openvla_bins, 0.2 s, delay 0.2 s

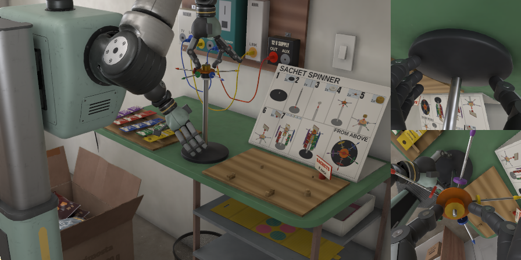R 35 -210 1528, 2 93 36, 98 -8 16, 34, tips 0 -27 145, 23 99 132, 0 25 146, -23 102 130. L 9 46 1627, 61 76 22, -1 -27 96, 95, tips 0 57 145, 23 -55 146, 0 -55 147, -23 -55 147. Base. Camera 682, 0 -93 -37

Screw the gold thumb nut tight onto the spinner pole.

127 128 128 129 123 127 69 128 128 128 128 128 128 128 128 128 128 128 128 128 128 128 128 128 128 191 128 128 128 128 128 128 128 128 128 128 128 128 128 128 128
